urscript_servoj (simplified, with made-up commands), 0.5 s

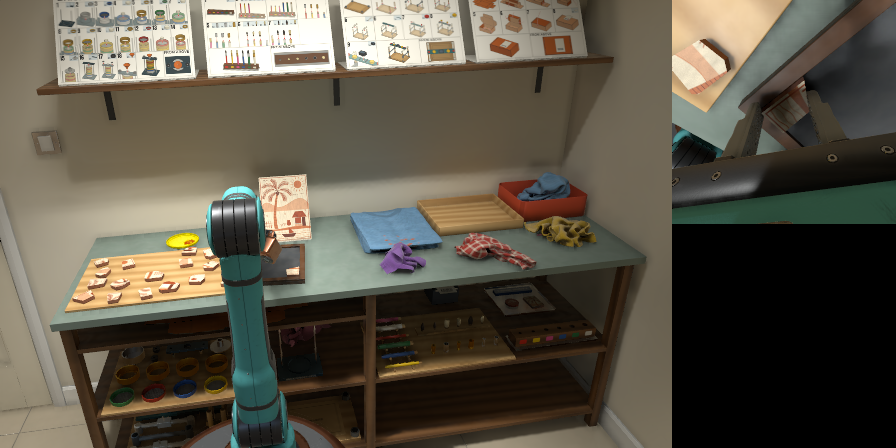R joints -37 -11 124 0 67 122, 429 274 34, 0 0 -100, 100 8 0, 49. Base. Camera -784 -725 905, 79 45 -42, 48 -88 -3
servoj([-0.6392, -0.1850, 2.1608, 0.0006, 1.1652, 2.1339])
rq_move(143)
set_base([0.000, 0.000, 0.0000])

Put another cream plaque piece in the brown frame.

servoj([-0.6440, -0.1865, 2.1628, -0.0013, 1.1651, 2.1387])
rq_move(117)
set_base([0.000, 0.000, 0.0001])
